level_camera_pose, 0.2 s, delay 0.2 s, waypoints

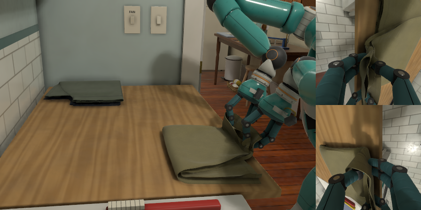R 242 376 910, -48 86 -16, 87 49 7, 0, tips 0 -6 142, 12 7 144, -12 9 145. L 259 375 789, -51 86 3, -85 -50 -17, 1, tips 0 9 143, 12 -9 144, -12 -9 144. Base. Camera 412, 1 33 94, 100 -2 0
R561594477452586484587549507000t500500500i500500500m500500500 L565594447449586503415450483001t500500500i500500500m500500500 B500500500

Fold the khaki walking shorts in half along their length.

R561594478453587484587549507000t500522487i500483491m500480490 L565594447450587503414451483000t500476486i500519491m500519491
